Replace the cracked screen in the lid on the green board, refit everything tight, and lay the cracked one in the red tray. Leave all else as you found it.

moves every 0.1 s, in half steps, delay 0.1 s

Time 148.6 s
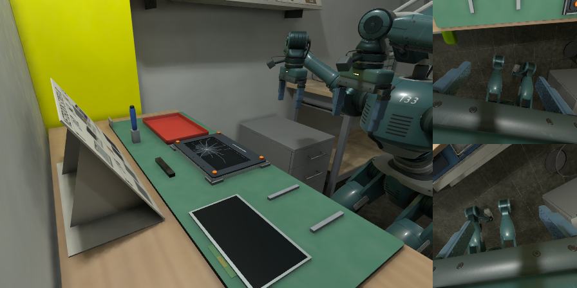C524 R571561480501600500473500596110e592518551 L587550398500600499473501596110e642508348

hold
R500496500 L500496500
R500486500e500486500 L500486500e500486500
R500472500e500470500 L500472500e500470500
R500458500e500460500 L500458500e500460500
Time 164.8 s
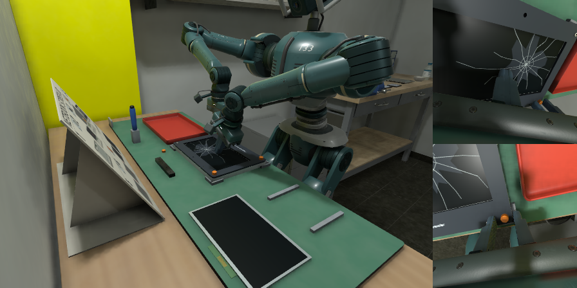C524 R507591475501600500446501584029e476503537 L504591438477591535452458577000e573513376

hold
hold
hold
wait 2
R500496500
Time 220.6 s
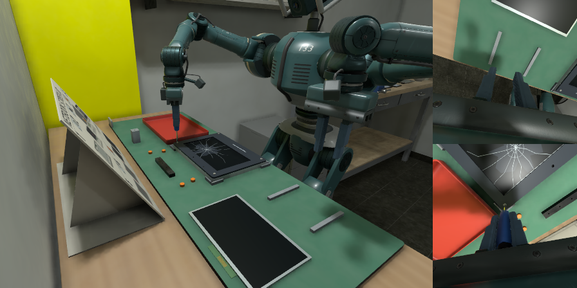C524 R470574451501600500519500402017e481496522 L558556364501600499435501576030e633508369

R498510500500392500500
R498510500500394500500
R498510500498394500500e494516506
R498512500498392500500e494514506
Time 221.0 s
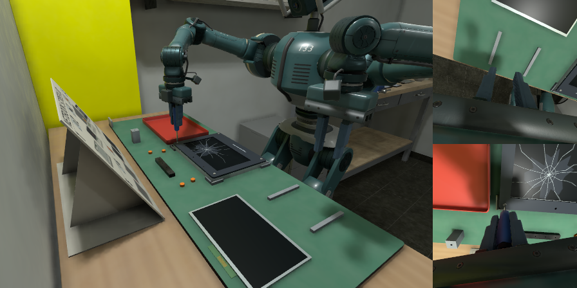C524 R470574451501600500588499452017e479500524 L558556364501600499435501576030e633508369

R498512500500392500500
R498512500500392500500
R498512500500394500500
R498512500498394500500
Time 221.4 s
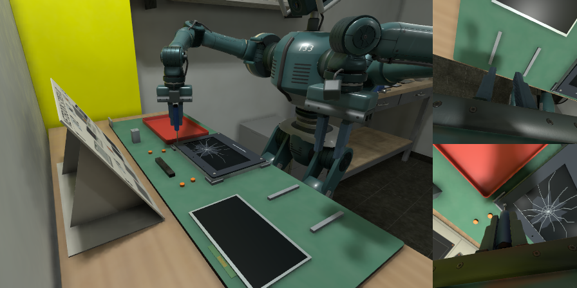C524 R470574451501600501596499529017e478503525 L558556364501600499435501576030e633508369

R498512500498392500500
R498512500500392500500e498510502
R498512500500394500500
R498512500500394500500
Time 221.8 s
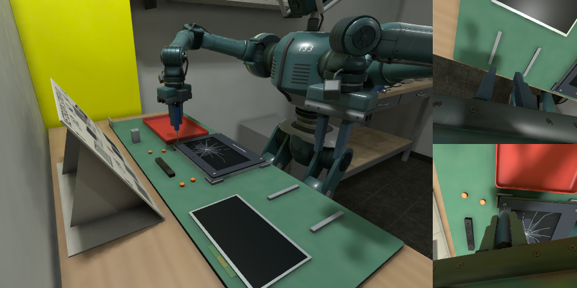C524 R470574451501600500547499588017e477505525 L559556364501600499435501576030e633508369

R498512500500392500500
R498512500500392500500
R498512500500392500500
R498512500500394500500e498508502
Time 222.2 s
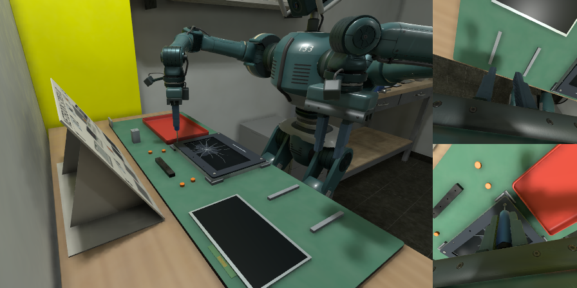C524 R470574451501600500480500598017e476508526 L558555364501600499435501576030e633508369

R498512500500394500500
R500512500500394500500
R498512500500400500500
R498512500500436500500
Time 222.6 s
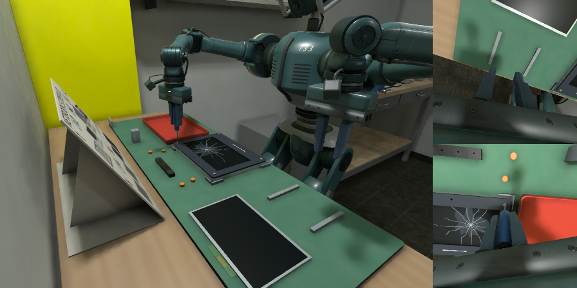C524 R470574451501600500417501556017e476509526 L558555364501600499435501576030e633508369

R498512500500476500500
hold
hold
R500500500
R500490500500506500500
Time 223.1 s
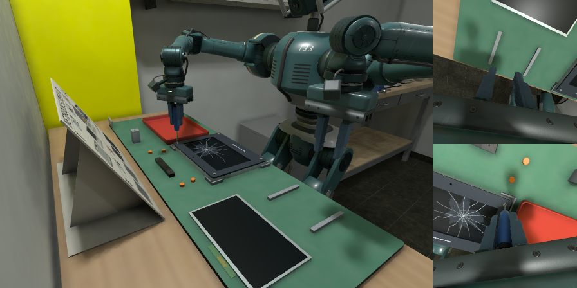C524 R470574451501600500408501540017e476510526 L558556364501600499435501576030e633508369

R500488500500542500500
R500492500500582500500e502488500
R500498500500600500500e504482500
R498500500500604500500
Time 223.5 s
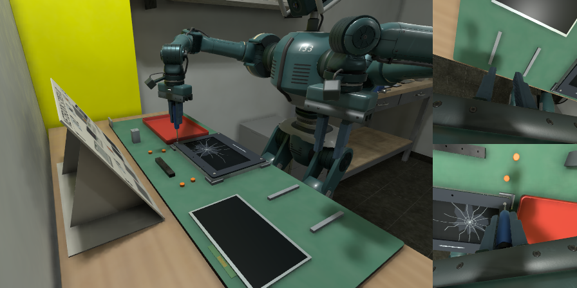C524 R470573451501600500432501573017e476508526 L558555364501600499435501576030e633508369

R500500500500604500500
R500500500500604500500
R500500500498604500500
R500500500498606500500
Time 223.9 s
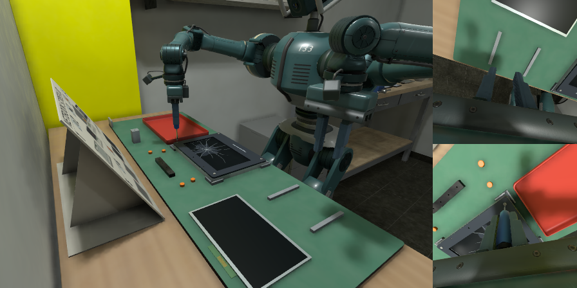C524 R470573451501600500493500600017e477506526 L558556364501600499435501576030e633508369

R502500500500606500500e504486498
R502500500500606500500
R500500500500604500500
R500500500500604498500
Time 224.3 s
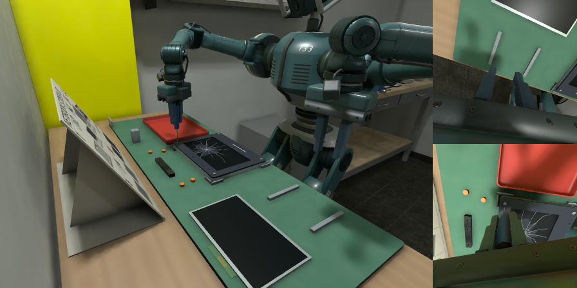C524 R470573451501600500574500568017e477504525 L558556364501600499435501576030e633508369

R498500500500604500500e504486496
R500500500500604500500
R502500500500604500500
R500500500500606500500e506484496
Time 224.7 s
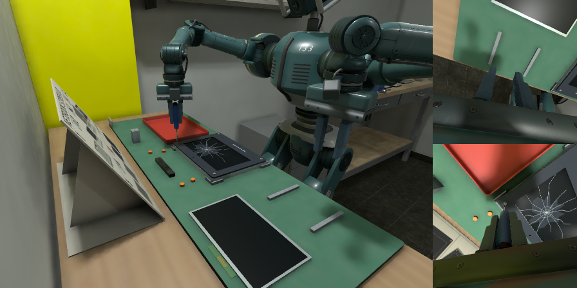C524 R470573451501600500600499496017e478501525 L558556364501600499435501576030e633508369

R500500500500606500500
R500498500500604500500
R500500500500604500500e508480494
R500500500500604500500
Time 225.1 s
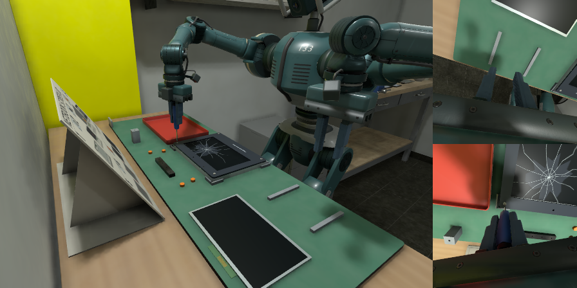C524 R470573451501600500568499427017e480497524 L558556364501600499435501576030e633508369

R500500500500604500500
R500500500500604500500
R500500500500604498500
R500500500500598500500
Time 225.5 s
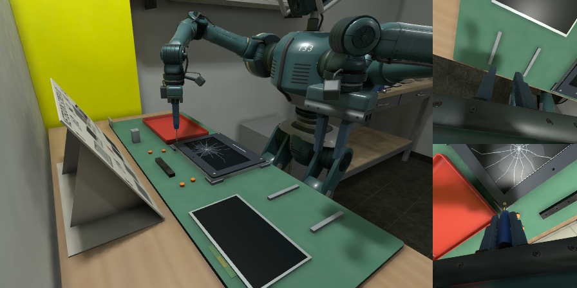C524 R470573451501600500506500400017e481495523 L558556364501600499435501576030e633508369

R500510500500562500500
R500520500500514500500e502500492
R500516500500458500500
R500510500500412500500
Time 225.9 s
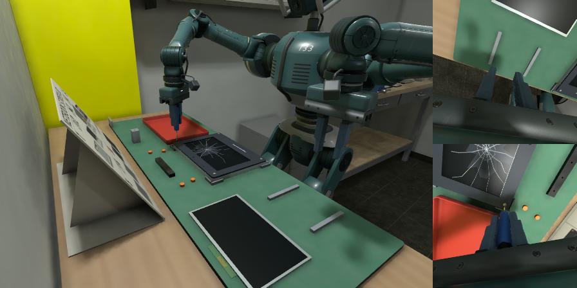C524 R470574451501600500466500406017e482493521 L558555364501600499435501576030e633508369

R498510500500392500500
R498510500500388500500
R498510500500388500500
R498510500500388500500
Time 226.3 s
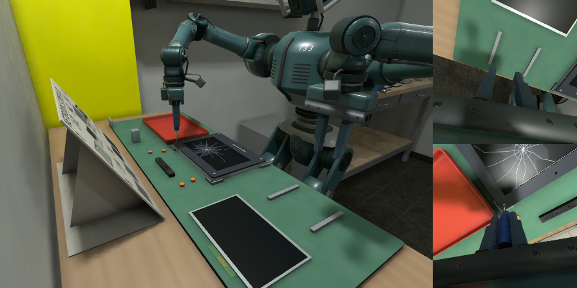C524 R470574451501600500532500405017e480497523 L558556364501600499435501576030e633508369

R498510500500386500500e494518506
R498510500500386500500e494516506
R498510500500388500500e494518506
R498510500500388500500e494518506
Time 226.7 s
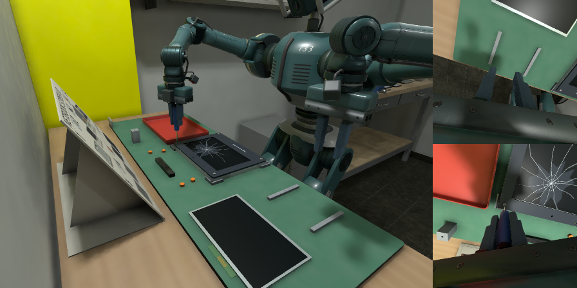C524 R470574451501600500592499460017e479500524 L558556364501600499435501576030e633508369

R498512500498386500500e494516506
R498512500498386500500
R498512500500388500500
R498512500500388500500
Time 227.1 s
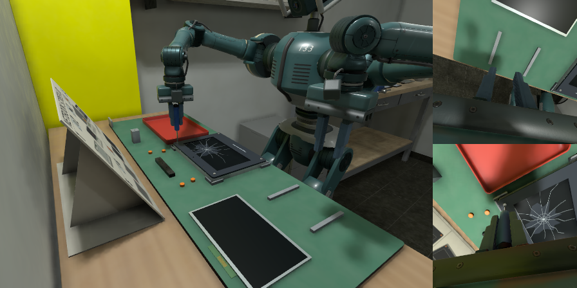C524 R470574451501600500591499540017e478503525 L558555364500600499435501576030e633508369

R498512500500388500500
R498512500500388500500
R498512500500386500500e496514502
R498512500500386500500e498508502
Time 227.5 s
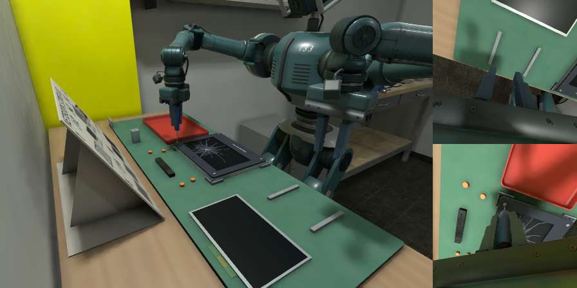C524 R470574451501600500533499595017e477506525 L558555364501600499435501576030e633508369

R498512500500388500500
R498512500500396500500
R498512500500432500500
hold
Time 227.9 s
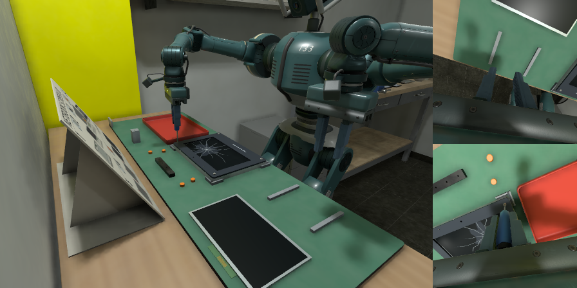C524 R470574451501600500454500589017e476508526 L558556364501600499435501576030e633508369

hold
hold
R498512500500462500500
R498512500500424500500
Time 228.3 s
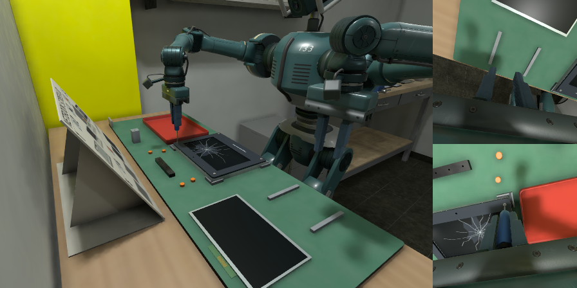C524 R470574451501600500442500581017e476509526 L558555364501600499435501576030e633508369

R498512500500412500500
R498512500500416500500
R498512500500446500500
hold
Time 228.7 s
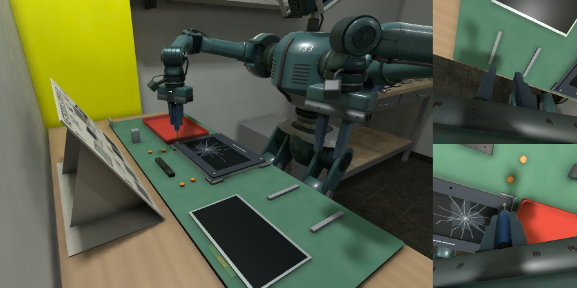C524 R470574451501600500408501539017e476510526 L558555364501600499435501576030e633508369

hold
R498512500500498500500
hold
R498508500
R500496500
R502482504e502484506
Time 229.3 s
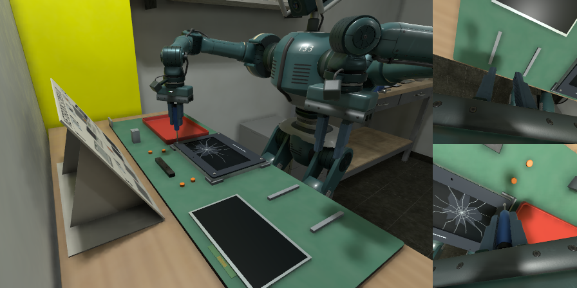C524 R470574451501600500405501532017e476510526 L558556364501600499435501576030e633508369

R521480515498508500500
R543490529500518500500
R565496542500526500500
R580496549500532498500
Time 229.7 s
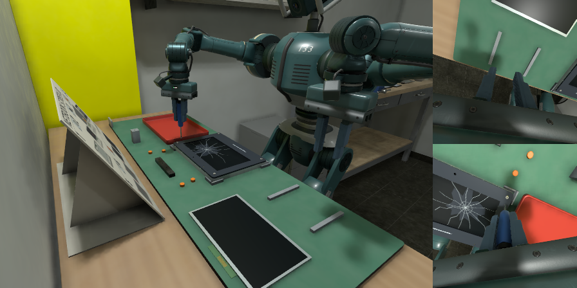C524 R476571455501600500408501540017e476507532 L558555364501600499435501576030e633508369

R588496555500536498500
R590496557502536498500e503480540
R584496553502534498500
R574498546500530498500
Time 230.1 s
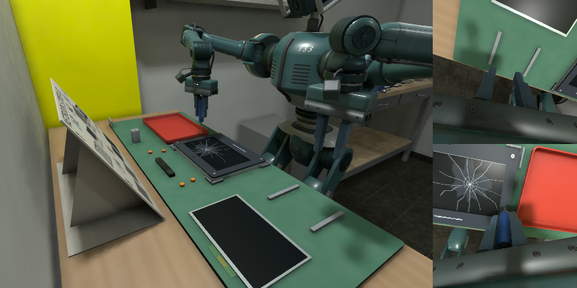C524 R492570466501600500420501560017e476504539 L558555364501600499435501576030e633508369

R557498536500524500500
R539498525502518500500
R520500513
hold
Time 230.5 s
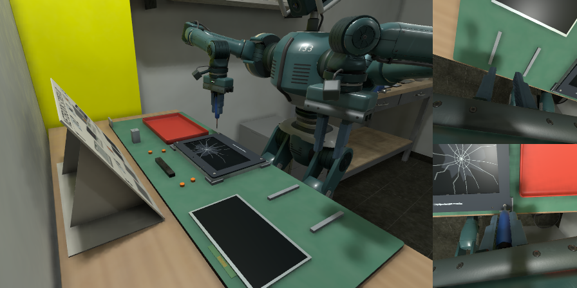C524 R506570474501600500433501574017e477502543 L558556364501600499435501576030e633508369

R500500500
hold
R500500500500508500500
R500500500500544500500e502490502
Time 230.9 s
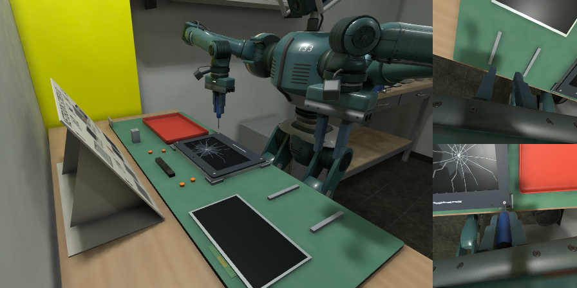C524 R506570474501600500433501574017e477502543 L558556364501600499435501576030e633508369

R500500500500582500500
R500500500500598500500
R500500500500602500500e504486502
R500498500498604500500
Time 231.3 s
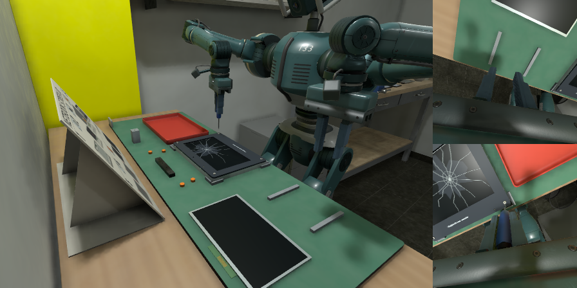C524 R506570474501600500478500597017e477501543 L558556364501600499435501576030e633508369

R500498500500602500500
R500500502500602500500e506484498
R500502500500604500500
R502500500500604500500
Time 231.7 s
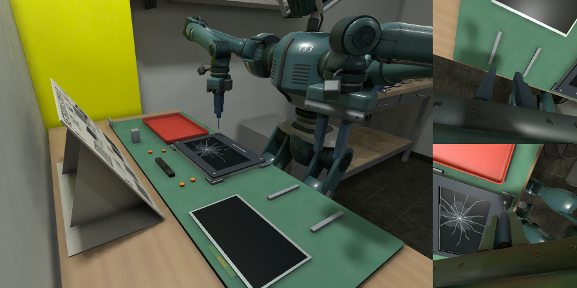C524 R506570474501600500552499585017e478497543 L558556364501600499435501576030e633508369

R502500500500604500500e506482498
R500500502500602500500
R500498500500602500500
R500500500500604500500e508480498
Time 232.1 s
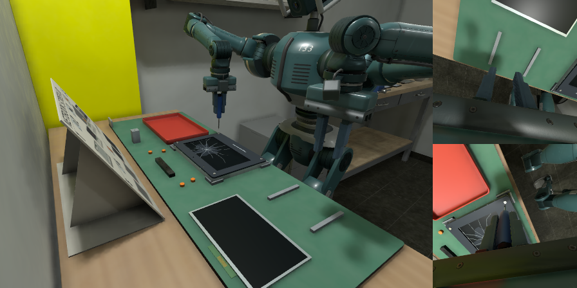C524 R506570475501600500597499524017e480494543 L558556364501600499435501576030e633508369

R500500500500604500500
R502500500500602500500
R502500500500602500500e510480496
R500500500500602500500
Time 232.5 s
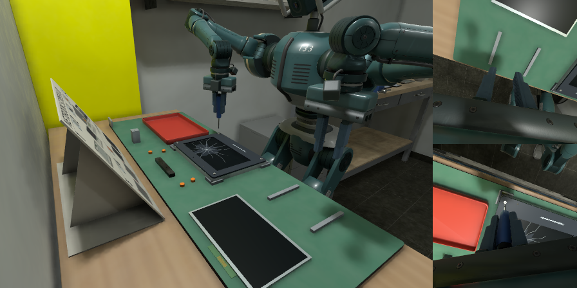C524 R506570475501600500581499441017e482489542 L558556364501600499435501576030e633508369

R500498498500604500500
R500498498500604500500e512476494
R500500500500596500500
R500500500500560500500
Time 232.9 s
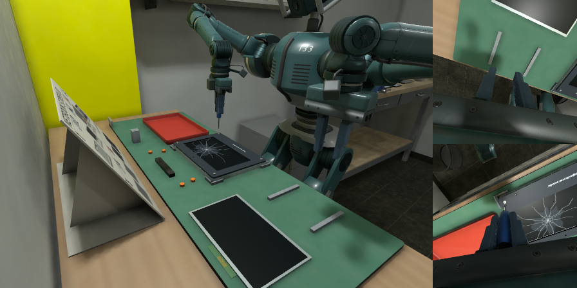C524 R506570474501600500526499403017e484485541 L558556364501600499435501576030e633508369

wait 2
R500500500500500500500
hold
R500502500
R500514500500496500500
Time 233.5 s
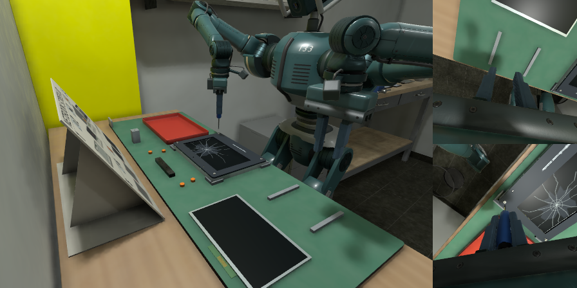C524 R506570474501600500499500400017e484484541 L558556364501600499435501576030e633508369

R502526500500492500500
R502528500
R500522500
R500512500
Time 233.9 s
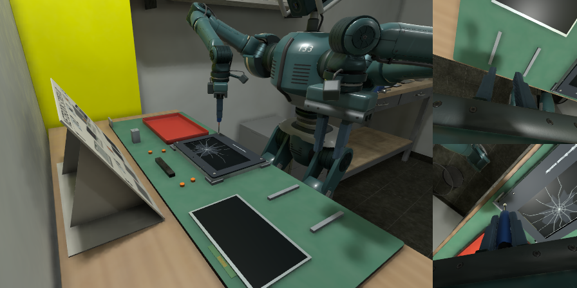C524 R507575474501600500503500400017e483486539 L558556364501600499435501576030e633508369

hold
hold
R500510500500456498500
R498510500500410500500e490518502
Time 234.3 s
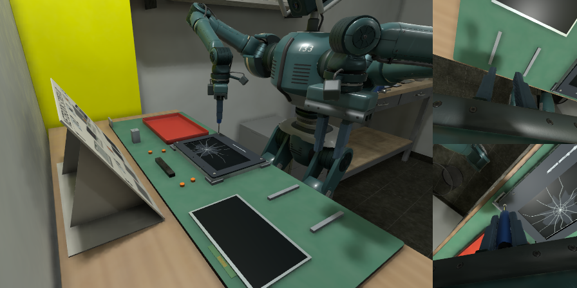C524 R507575474501600500503500400017e483486539 L558556364501600499435501576030e633508369

R498512500500394500500e490520502
R498514500498392500500e490522504
R498514500498392498500
R498514498500392500500
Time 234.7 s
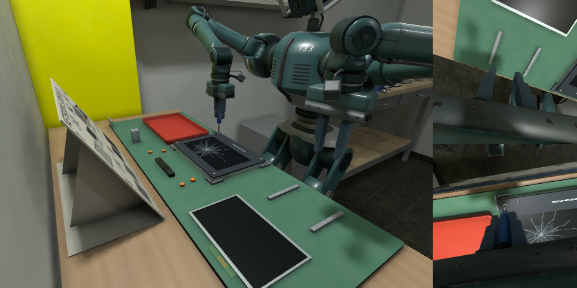C524 R507575474501600500568500427017e481489540 L559556364501600499435501576030e633508369

R498514498500392500500
R498514498498392498500e492520504
R498514500498392498500
R500514500498392500500
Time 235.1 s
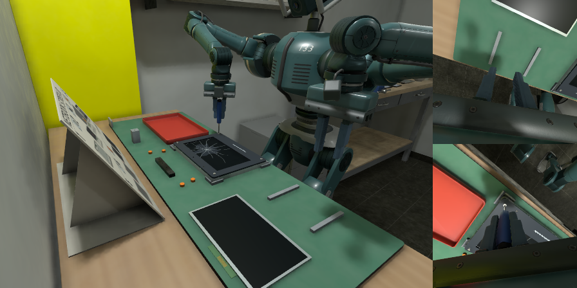C524 R506575474501600500600499509017e479494541 L558556364501600499435501576030e633508369

R500514498498392500500
R498514498500392498500e492518502
R498514500500392498500e494516502
R500514500498392500500e494518502
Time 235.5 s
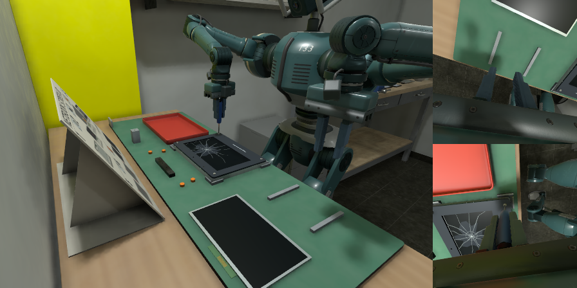C524 R506575474501600500571499571017e479496541 L558555364501600499435501576030e633508369

R500514500498392500500e494518502
R500514500500392498500e494518502
R498514500500392498500e496518500
R500514500500392500500
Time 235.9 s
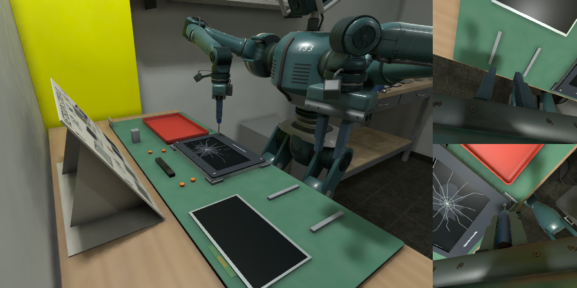C524 R506575474501600500488500599017e478499542 L558556364501600499435501576030e633508369

R500514500500392500500
R500514500500392498500
R498514500500392498500e496516502
R500514500500392500500e496514500
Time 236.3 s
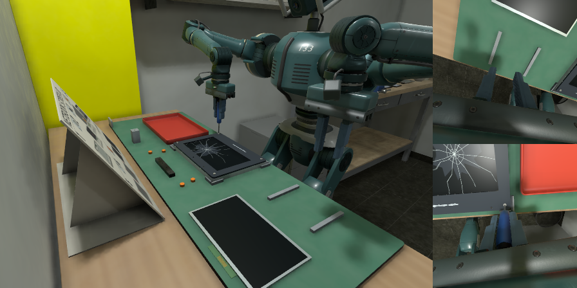C524 R506575474501600500427500568017e477502542 L558556364501600499435501576030e633508369

R500514500500392500500e496514500
R498514500500400500500e496512502
R498514500500436498500
hold
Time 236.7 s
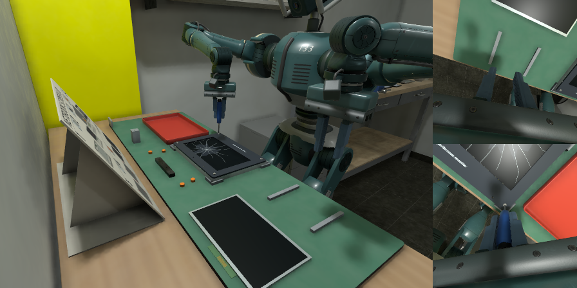C524 R506575474501600500400501491017e476503542 L558555364501600499435501576030e633508369

hold
R500514500498498500500
hold
hold
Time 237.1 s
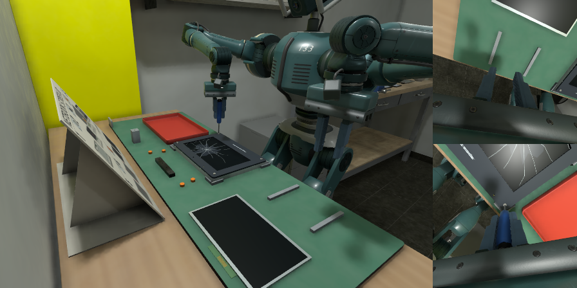C524 R506575474501600500401501486017e476503542 L558555364501600499435501576030e633508369

R500500500
R500490500500508500500
R500488500500544500500
R500492500500582500500e504486500
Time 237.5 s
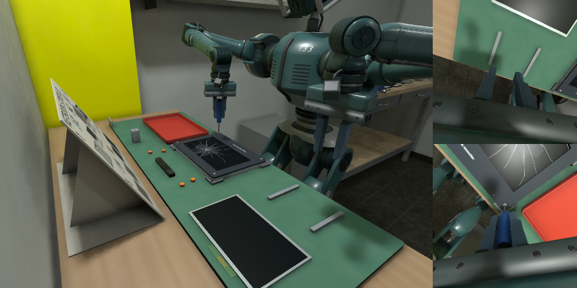C524 R506574474501600500401501488017e476503543 L558556364501600499435501576030e633508369

R500498500500602500500e504484500
R500500500500604498500
R500500500500604498500
R498500500500606500500e504486498
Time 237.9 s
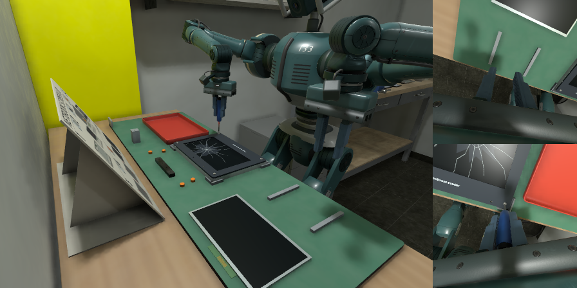C524 R506573474501600500416501554017e477501543 L558556364501600499435501576030e633508369

R500500500500606500500
R500500500500604500500
R500502500500604500500e506484496
R500502500500604500500
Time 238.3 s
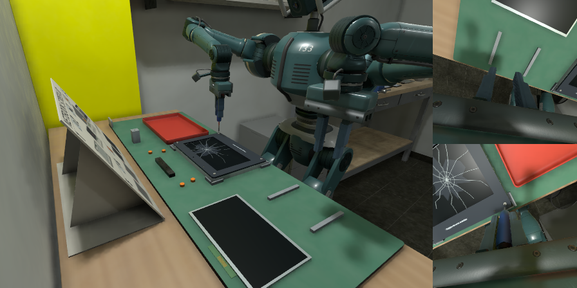C524 R506573474501600500488500599017e478497542 L558556364501600499435501576030e633508369

R500500500500604500500
R500500500500604500500e506484498
R500500500500606500500
R500500500500604500500
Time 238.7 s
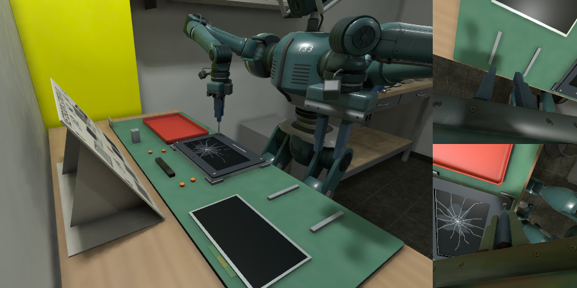C524 R506573474501600500554499584017e479495542 L558556364501600499435501576030e633508369

R500500500500604500500e506482496
R500500500500604500500
R500500500500606500500
R500500500500606500500e510480496
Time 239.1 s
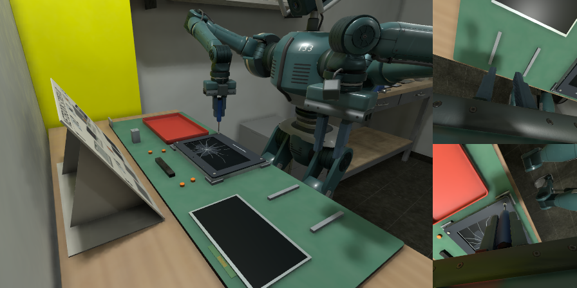C524 R506573474501600500598499521017e480491541 L558555364501600499435501576030e633507369

R500500500500604500500
R502500500500604500500
R500500500500604500500e512478494
R500500500500604500500
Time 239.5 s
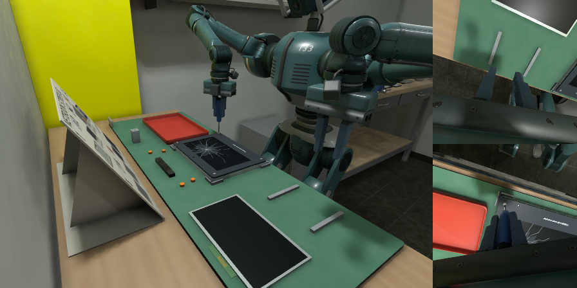C524 R506573474501600500578499437017e483486540 L558556364501600499435501576030e633508369

R500500500500604500500
R500502500500598500500
R500510500500562500500e508488488
R500518500500514500500e502498488
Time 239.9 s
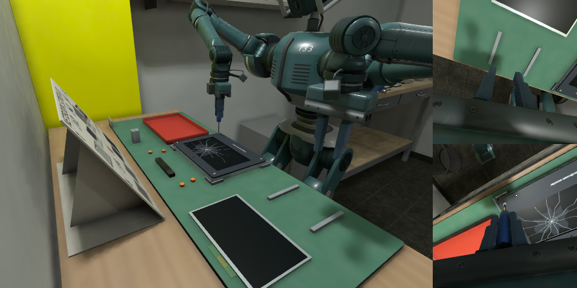C524 R506574474501600500522499403017e485483539 L558556364501600499435501576030e633508369

R500516500500460500500e492512496
R500516500500416498500e486524502
R500516500500396498500
R500516500500394498500
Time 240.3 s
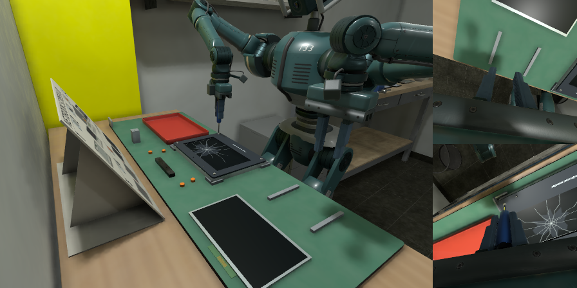C524 R506574474501600500551500414017e484485538 L558556364501600499435501576030e633508369

R500514500500394500500
R500514502500392498500e488524504
R500514502500392498500e490522502
R500514500500392498500e488524504
